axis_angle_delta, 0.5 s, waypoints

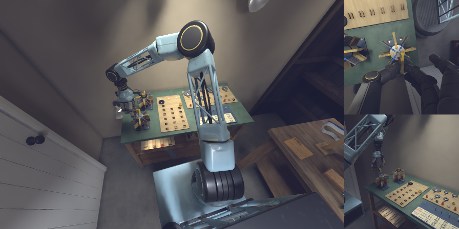R 645 304 230, -13 -7 -99, -94 33 10, 3, tips 0 -13 176, 30 79 178, 0 13 178, -30 19 178. Camera 14 184 903, 60 -16 -79, -26 -97 0

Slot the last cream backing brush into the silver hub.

position: 0.7 3.0 -3.5; rotation: -0.01 -0.04 1.00 12.6; gripper: 0.0; thumb: 0.0 1.0 -0.4; index: 0.0 0.0 0.0; middle: 0.0 -1.5 -0.6; ring: 0.0 0.0 0.0
